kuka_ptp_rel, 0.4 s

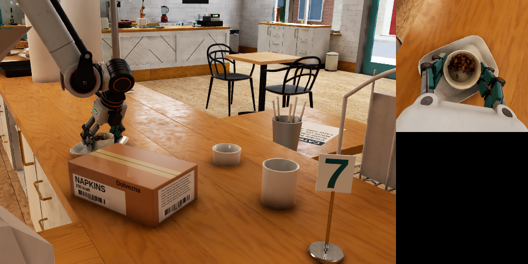R joints 6 26 154 31 99 -104, 461 81 960, -9 51 -85, 98 18 0, 80. Torso joints 139. Camera 122 -1068 1362, 49 82 -31, 86 -51 1

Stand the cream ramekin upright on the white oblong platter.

PTP_REL {A1 0.10, A2 0.28, A3 0.38, A4 0.42, A5 -0.06, A6 -0.17}
GRIP(94.6)
